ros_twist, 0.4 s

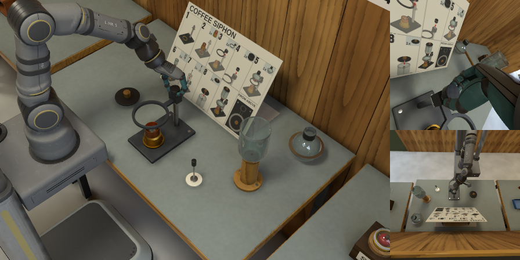R 431 -119 180, 0 2 -100, 46 -89 -1, 23, tips 11 22 104, 18 58 105, 2 57 104. Base. Camera -213 -915 1178, 44 48 -76, 74 -68 0

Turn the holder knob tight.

twist: {linear: {x: -0.001, y: 0.000, z: -0.001}, angular: {x: -0.02, y: 0.00, z: -2.06}}
gripper: {position: 0.008}
thumb: {thumb_x: 0.002, thumb_y: 0.002, thumb_z: -0.002}
index: {index_x: 0.000, index_y: 0.000, index_z: 0.000}
middle: {middle_x: 0.000, middle_y: 0.000, middle_z: 0.000}
cmd_vel: {linear: {x: 0.000, y: 0.000}, angular: {z: 0.000}}
